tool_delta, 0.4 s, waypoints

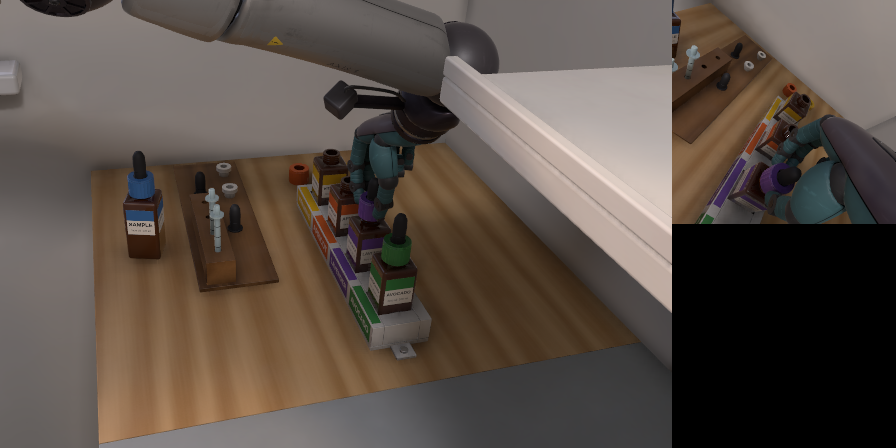R 71 412 712, -1 100 0, -33 0 94, 24, tips 15 26 124, 24 65 125, 7 66 124, -10 40 63, -21 39 57. Base. Camera 534, 4 53 85, 100 -7 0

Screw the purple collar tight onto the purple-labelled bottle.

R501500501500499616485t501515496i499492498m499494498r500500496l501501497 B500501500
